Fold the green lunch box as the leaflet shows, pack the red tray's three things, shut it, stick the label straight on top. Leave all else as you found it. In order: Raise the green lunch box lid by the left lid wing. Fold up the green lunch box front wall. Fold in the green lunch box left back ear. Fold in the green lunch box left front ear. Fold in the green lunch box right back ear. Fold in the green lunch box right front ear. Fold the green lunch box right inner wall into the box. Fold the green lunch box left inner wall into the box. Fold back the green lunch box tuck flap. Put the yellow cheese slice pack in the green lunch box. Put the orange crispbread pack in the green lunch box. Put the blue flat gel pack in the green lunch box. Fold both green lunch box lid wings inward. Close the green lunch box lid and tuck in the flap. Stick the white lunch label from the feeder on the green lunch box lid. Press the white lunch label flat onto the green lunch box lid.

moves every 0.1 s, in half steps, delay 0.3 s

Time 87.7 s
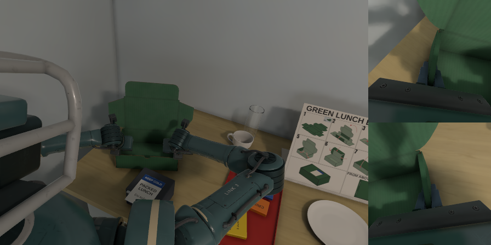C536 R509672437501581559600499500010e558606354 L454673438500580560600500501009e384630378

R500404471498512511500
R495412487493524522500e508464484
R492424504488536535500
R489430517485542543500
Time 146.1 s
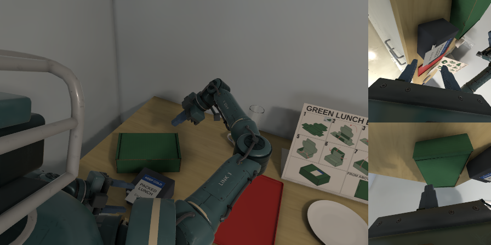C536 R502638439435576506511517402000e550600362 L475652364578553534527423558060e364622377

hold
L515508510500502500500
L528516516500504500500
L530518516502504501500
L527516511500502500494
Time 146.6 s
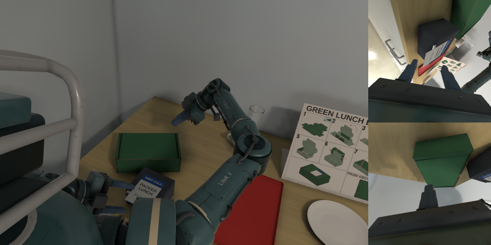C536 R502638439435576506511517402000e550600362 L475652364578553534528423558060e364622377

L519508508
L509502504500500500460
L503500502502500501460
L500500500500500500460
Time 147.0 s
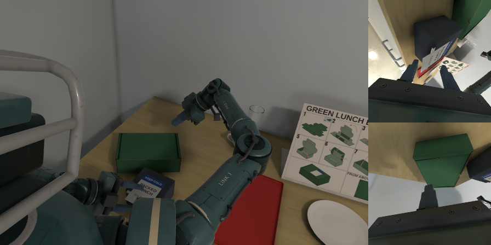C536 R502639439435576506511517402000e550600362 L481655367578553532529423557054e368624378

L501498503501500498463
hold
hold
hold
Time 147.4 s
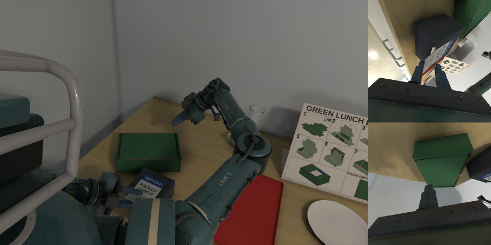C536 R502638439435576506511517402000e550600362 L482655367578554531530423557024e369624378

hold
L499510497
L500490500e507478504
L503464502e508456510
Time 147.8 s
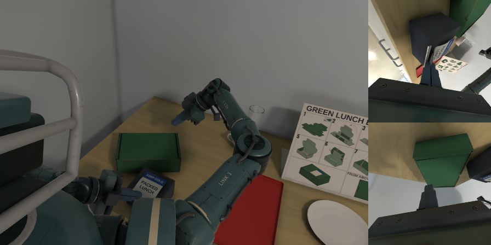C536 R502638439435576506511517402000e550600362 L482654368579552533528422555000e369624378

L506422509e509430511
L505400518499496502500e508416510
L504416544499490502500
L505446571500482500500
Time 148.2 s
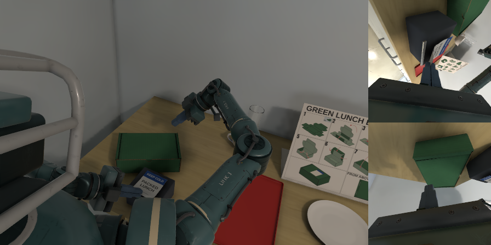C536 R502639439435576506511517402000e550600362 L483648368578553532529423556000e369620379

L504476602501472498500
L501498619500466500500e511504502
L500508628500462500500e517506504
L499510630501462498500e524504504
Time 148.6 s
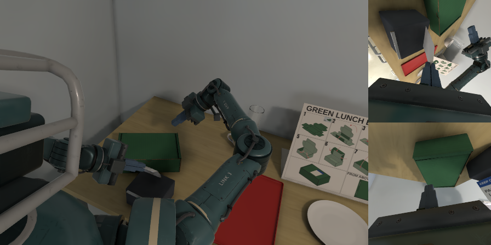C536 R502638439435576506511517402000e550600362 L484632380575553540524423559000e370606380

L499508627501462498500e528504505
L497506621503464499500
L498506600503470499500
L498506571501478498500
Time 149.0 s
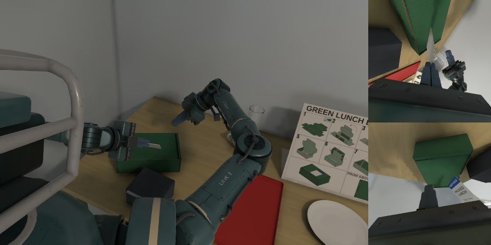C536 R502639439435576506511517402000e550600362 L484634408561554558506423564000e374607381

L498502535
hold
hold
L500502500
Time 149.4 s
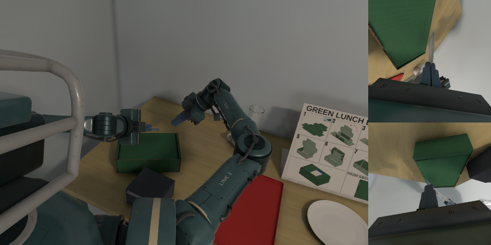C536 R502639439435576506511517402000e550600362 L483635427549553570493423564000e381608382

R496502499 L500504500
R480508501502502494500 L498518499
R461516505503502488500 L496532495
R447522507503502485500 L496538495
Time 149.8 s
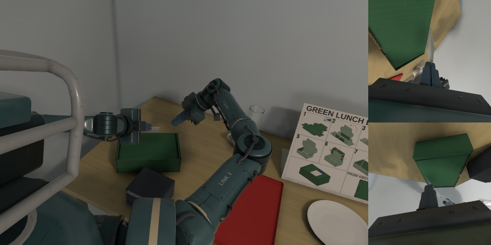C536 R502638439435576506511517402000e550600362 L483635427549553570493423563000e381608382

R441526508504504483500e479486517 L499536494
R438528509505504482500e474480516 L502540487
R439528507505504482500 L504540476
R442530507504504483500 L504540473
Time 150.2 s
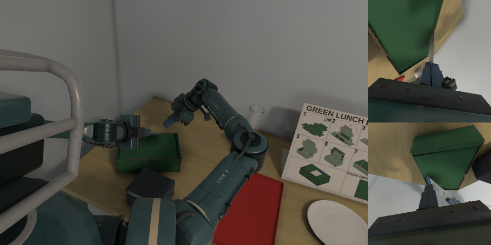C536 R493642440442581509511518402000e548599364 L482642427549553570493423563000e380611382

R451532505505502486500 L502540479
R468540500504502491500 L501538484
R489546495 L501532488
R501538496 L501520491
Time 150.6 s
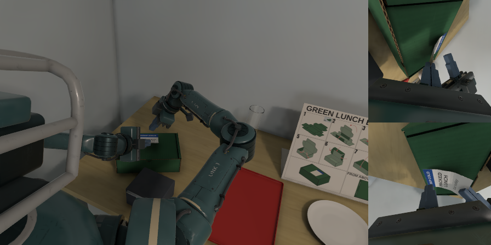C536 R480649442453587513510520403000e542596368 L483651422549553570493423563000e381617381

R501530498 L501508496499502502500
R500524500
R500530500498500499500
hold
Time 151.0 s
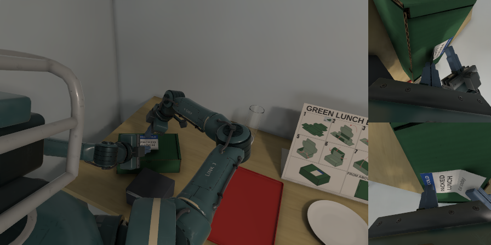C536 R478657441456589515510521403000e540599369 L483655420549552571493422562000e381621380

R500532500
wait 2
R500528500 L501504496496500499513
R500526500 L497500493496500499518
R500524500 L494492484
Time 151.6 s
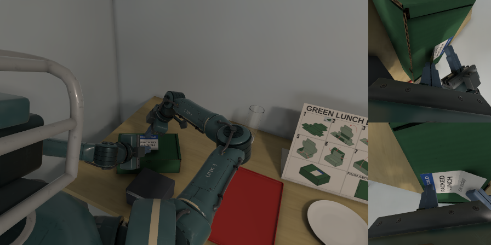C536 R478657441455588515510522403000e540599369 L483655420549552571494422562000e381621380

R500522500 L489488471497500501538
R501504496 L479478459e482480502
R501488488 L469464445497500501500
R502478468 L458452433494498501500
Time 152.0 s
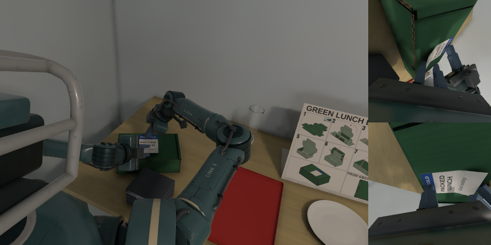C536 R478657441456588515510521403000e540599369 L482654417549552570493423563022e380621380

R504478452 L453448427491496503500
R505500457 L460458441491496503500
R504520473 L469472460493498503500
R502532487 L483486482
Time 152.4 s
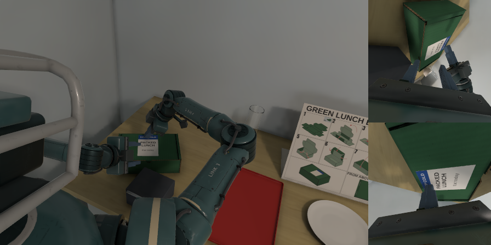C536 R478654437456589514510521403000e542597368 L475646405548555569493425565050e375616381

R501534496 L494494494
R501524498
hold
hold
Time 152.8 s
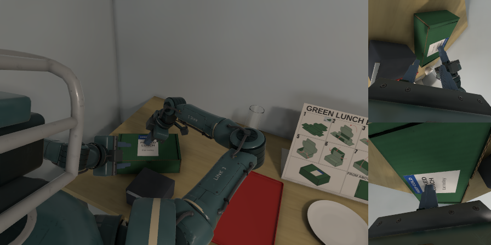C536 R479658431456589515510521403000e547597364 L469641397546558567493427568050e371612380

R501520498
R501504496e497492501
R501482491
R501464470
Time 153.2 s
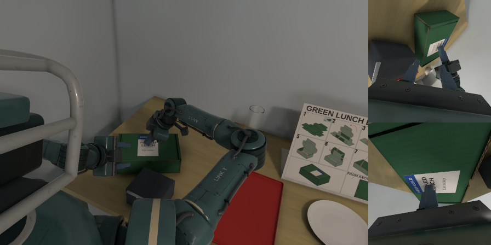C536 R479658431456588515510522403000e548598364 L469641397546558567493427568050e371612380

R504460452
R505498457
R504536473
R502548487
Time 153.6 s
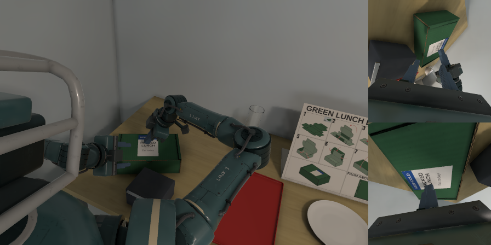C536 R479653427456589514510521403000e549595362 L469641397546558567493427568050e371612380

R501538496
R500522500
hold
R501522498
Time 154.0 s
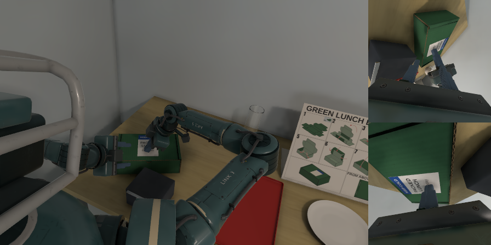C536 R480658422456589515510521403000e553596359 L469641397546558567493427568050e371612380

R501516498
R506486499
R516450498497500501540e504474491
R547422498500500500540e523472470
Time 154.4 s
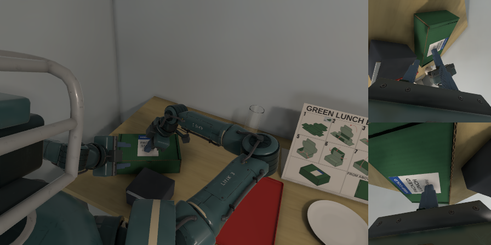C536 R480658422456588515510522403000e553597359 L469641397546558567493427568050e371612380

R579418493500500500540e535480456
R601426494500500500539
R608434494
R589448493
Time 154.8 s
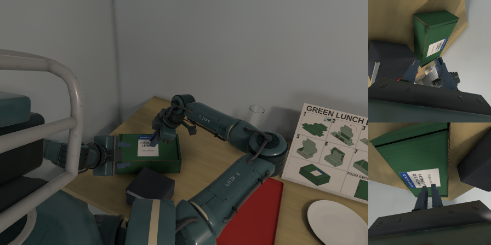C536 R489645421456589514510521403020e558592353 L469641397546558567493427568050e371612380

R564464495
R533482498498500499500
hold
R502500501
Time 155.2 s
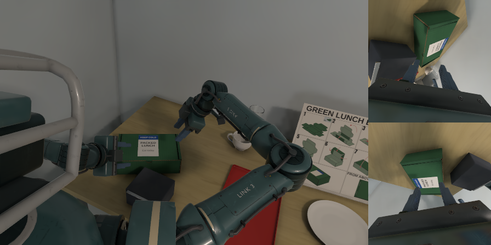C536 R508633420456589515510521403050e563592345 L470641397546558567493427568050e371612380

hold
hold
hold
hold
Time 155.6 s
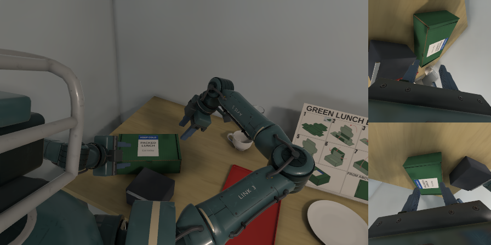C536 R510632420456589514510520403050e564591344 L469641397546558567493427568050e371612380

L501500498
hold
hold
hold
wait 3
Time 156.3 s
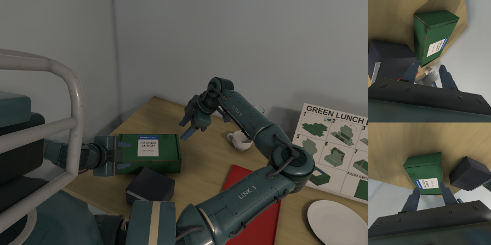C536 R510632420456589514510520403050e564591344 L470641397546558567493427568050e371612381

hold
hold
hold
hold
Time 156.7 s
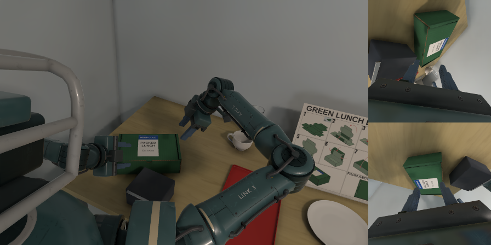C536 R510632420456589514510520403050e564591344 L470641397546558567493427568050e371612381

hold
hold
hold
hold
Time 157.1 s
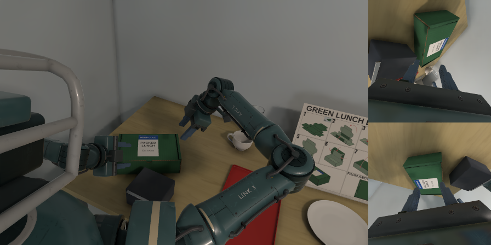C536 R510632420456589514510520403050e564591344 L470641397546558567493427568050e371612381

done
